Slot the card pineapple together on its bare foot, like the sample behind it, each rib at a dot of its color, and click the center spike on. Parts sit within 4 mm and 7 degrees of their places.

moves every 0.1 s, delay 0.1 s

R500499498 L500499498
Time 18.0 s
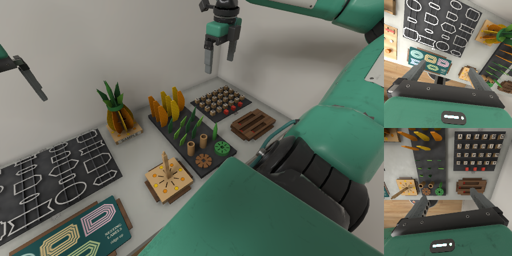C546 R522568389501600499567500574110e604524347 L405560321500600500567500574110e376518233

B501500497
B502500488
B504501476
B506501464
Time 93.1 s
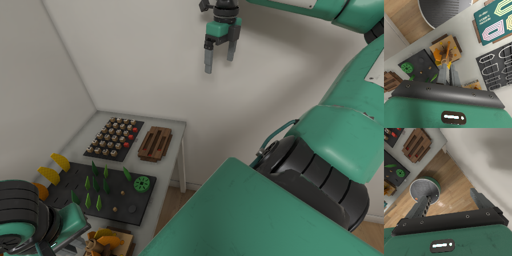C546 R522568389501600499567500574110e604524347 L434616273499600501429500430008e360552219

L456473527499460500504e497485484
L453483529500456500500e498491488
L454491529500456500500e499496494
L455497528500455500500e500499499
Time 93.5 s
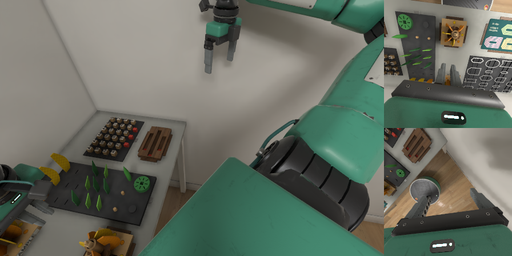C546 R522568389501600499567500574110e604524347 L415605285500600500483500401012e359545211

L456502528500455501500e500501502
L456506528500456501500e501503506
L456509528500456501500e502505510
L455513528501456501500e503507514
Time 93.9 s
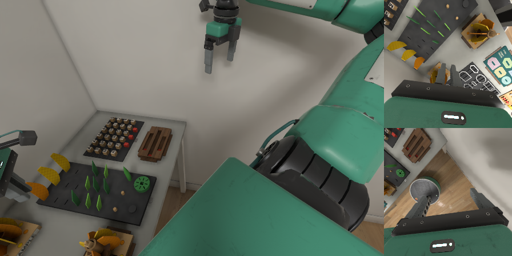C546 R522568389501600499567500574110e604524347 L395607298501600499549499413012e359545212

L453517529501456501500e503510515
L454523529501459501500e505513521
L456529528501463501500e506517524
L464533524501473501500e506520522
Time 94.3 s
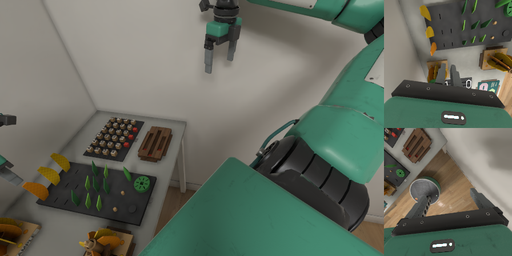C546 R522568389501600499567500574110e605524347 L375615311500600500592500460012e361548218

L472534518501483501500
L484528509500492501500
L495519503
L500510500501500500500
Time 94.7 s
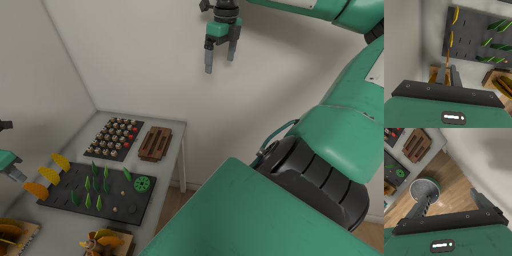C546 R522568389501600499567500574110e605524346 L364628318500600500598500483012e363556225

hold
hold
L500499499
hold
hold
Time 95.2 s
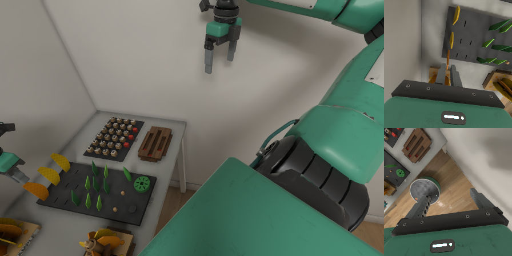C546 R522568389501600499567500574110e605524347 L364630318500600500598500483012e363558226

L501506499
L501512499
L500515498
L500514498
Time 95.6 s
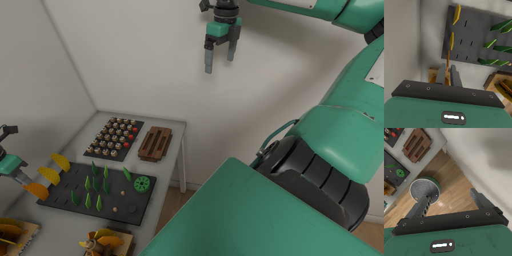C546 R522568389501600499567500574110e605524347 L364633318500600501598500482012e363560226

L500511498
L500506499
hold
hold
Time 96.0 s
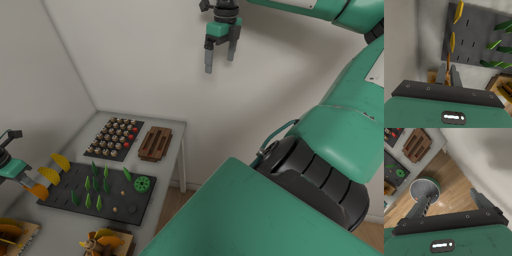C546 R522568389501600499567500574110e605524347 L364638318500600501598500482012e363563227

L500499499500500500487
hold
hold
hold
hold
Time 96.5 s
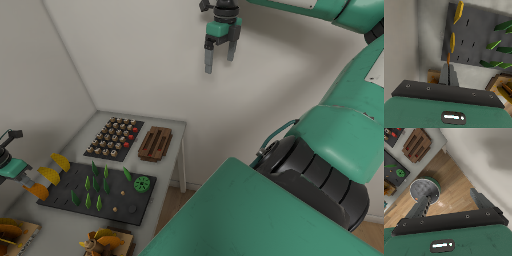C546 R522568389501600499567500574110e605524347 L364638318500600500598500482002e363563227

hold
L500491498e500492502
L501481497500499500500e499488500
L504467494500496500500e498483494
L508458488500490500500
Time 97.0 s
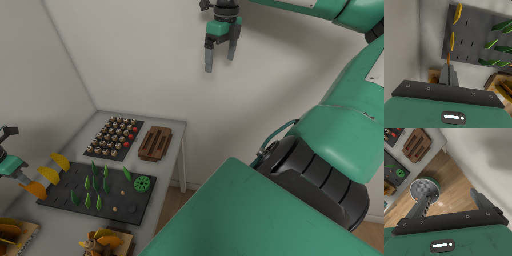C546 R522568389501600499567500574110e605524346 L364632318500600500599500484002e363560226

L516460475500477500500
L525466464500465500500
L529477459500459499500e492482469
L531487459500456499500e494484471
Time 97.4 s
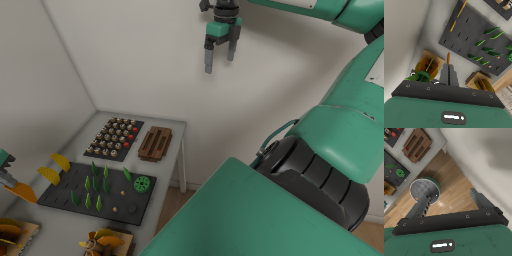C546 R522568389501600499567500574110e605524347 L373616307499600501597500523002e360550216

L530495462499455499500
L530499464499454499500
L529502465500455499500
L530504465500455500500e498495482
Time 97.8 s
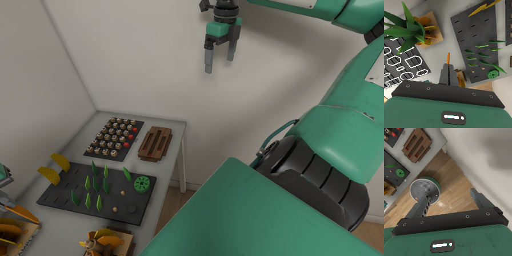C546 R522568389501600499567500574110e605524347 L384614293500600501567500574002e357545204

L531506466500455499500e499494485
L533508467500454499500
L536511467499455500500
L539516467499455500500
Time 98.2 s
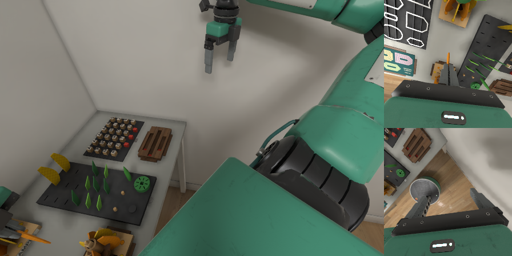C546 R522568389501600499567500574110e604524347 L400618277499600501497499600002e357544197

L543520473500460499500
L545522479500467499500
L534517490500481500500e499543517
L519510499500493500500e499571506
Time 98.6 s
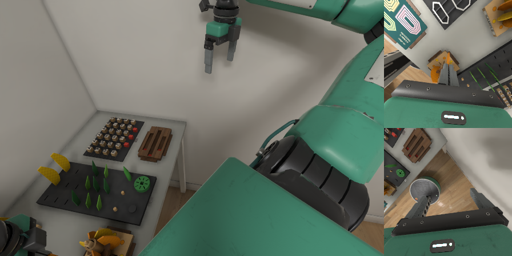C546 R522568389501600499567500574110e604524347 L416626267499600501449499586002e356548200

L510507502e503581499
L508506502e508568501
L509506502e509550504
L509505503e509536506
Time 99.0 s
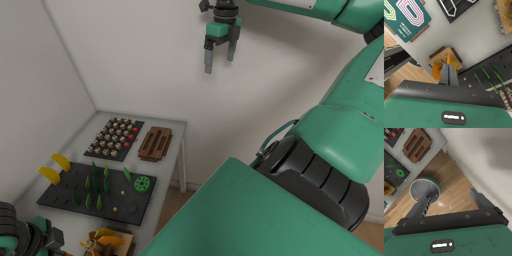C546 R522568389501600499567500574110e605524347 L423630268500600500443500582002e358579202

L507504503e507525505
Le504513502
hold
hold
